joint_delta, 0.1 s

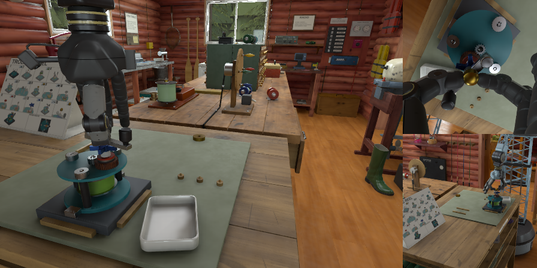R joints -12 71 -17 80 29 33 44, 814 21 1059, 0 -1 -100, 47 -88 1, 16, tips 0 -19 157, 30 100 174, 0 20 159, -30 100 175. Torso joints 937. Camera 551 377 1223, 21 -91 -35, -97 -23 1

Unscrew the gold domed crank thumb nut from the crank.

R533492554499409485297485t500506497i500499500m500490495r500499500
